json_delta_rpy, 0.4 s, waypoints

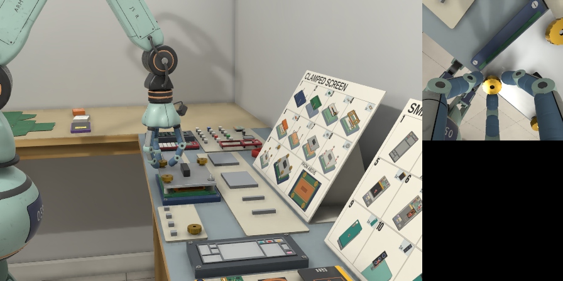R 363 52 58, 0 0 -100, 27 -96 0, 30, tips 0 -23 147, 20 11 146, -20 11 146. Base. Camera 250 -1191 410, 18 95 -24, 98 -19 -1

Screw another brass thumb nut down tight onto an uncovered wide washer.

{"arm": {"position": {"x": 0.1, "y": 0.0, "z": -1.0}, "rotation": {"roll": 0.0, "pitch": 0.0, "yaw": 54.9}, "thumb": {"thumb_x": 0.0, "thumb_y": 0.3, "thumb_z": 0.0}, "index": {"index_x": 0.2, "index_y": 0.5, "index_z": 0.0}, "middle": {"middle_x": 0.0, "middle_y": 1.0, "middle_z": 0.0}}, "base": {"forward": 0.0, "left": -0.1, "turn_left": 0.0}}
